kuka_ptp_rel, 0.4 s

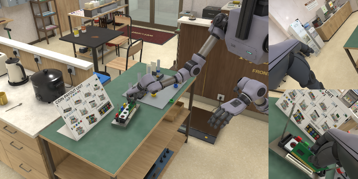R joints 32 -1 51 -31 -57 55, 646 -335 137, 3 -2 -100, 73 -68 3, 0, tips 15 41 124, 21 55 125, 5 53 126, -12 43 56, -28 41 50. L joints 0 12 138 7 -80 11, 470 294 367, 34 -3 -94, -94 -3 -33, 96, tips 15 12 123, 26 -105 124, 5 -106 125, -16 -106 122, -40 -102 103. Torso joints 669. Base. Camera 1193 923 1116, -35 -77 -53, -90 42 -3

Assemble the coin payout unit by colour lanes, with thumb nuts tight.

R: PTP_REL {A1 0.26, A2 0.13, A3 -2.67, A4 -1.03, A5 2.20, A6 1.62}
R: GRIP(0.3)
